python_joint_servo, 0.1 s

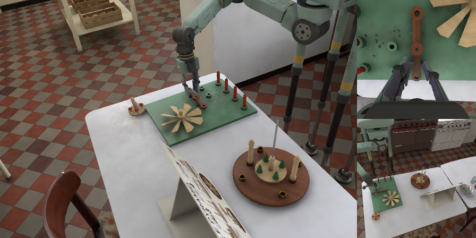R joints 76 107 -101 102 -67 73 113, 682 -185 50, 0 14 -99, 100 -4 0, 32. Torso joints 614. Base. Camera 1193 845 846, -30 -71 -64, -89 46 -9
arm.servo_j([1.321, 1.869, -1.765, 1.786, -1.177, 1.268, 1.975])
arm.gripper.move(0.032)
torso.move(0.614)
base.move(0.000, 0.000, 0.000)

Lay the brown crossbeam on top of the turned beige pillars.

arm.servo_j([1.321, 1.861, -1.776, 1.791, -1.189, 1.255, 1.978])
